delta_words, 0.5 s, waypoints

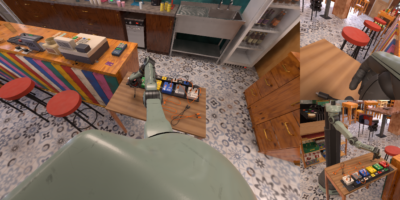R -134 701 596, -2 97 -23, -100 0 9, 6, tips 22 38 129, 24 75 131, 8 52 89, -13 49 80. Base. Head 38 57. Camera 772, 0 84 55, 100 0 0

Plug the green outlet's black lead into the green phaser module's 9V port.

R left 9 down 63 near 43 tipnear 3 ccw 5 open 1t500500500i500500500m501500500r500500499 B500500500 E499500
